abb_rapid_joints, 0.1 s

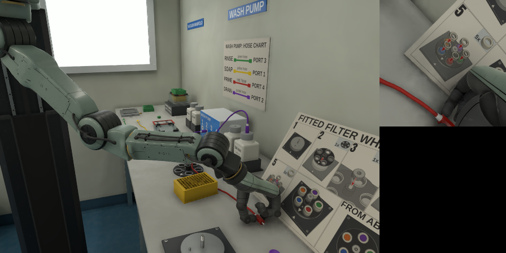R joints -39 45 49 21 -59 -48, 629 543 -1, 17 1 -99, 19 98 4, 3, tips 22 39 129, 24 72 130, 8 52 89, -14 48 80. Torso joints 685. Base. Camera 1075 91 458, -84 45 -29, 48 88 -1
MoveAbsJ [-39.4,44.7,49.1,20.9,-58.6,-47.7], vmax, fine, tool0;
g_MoveTo 3.5;
Set_thumb [22.1,39.5,128.8];
Set_index [24.0,71.7,130.4];
Set_middle [8.2,52.5,89.0];
Set_ring [-13.5,48.2,79.6];
Set_torso [685.3];
Set_base [0.0,0.0,0.0];

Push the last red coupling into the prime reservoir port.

MoveAbsJ [-39.4,44.7,48.6,20.9,-58.4,-47.8], vmax, fine, tool0;
g_MoveTo 0.0;
Set_thumb [22.1,42.5,128.8];
Set_index [24.0,66.7,130.3];
Set_middle [8.2,52.5,89.2];
Set_ring [-13.5,48.2,78.8];
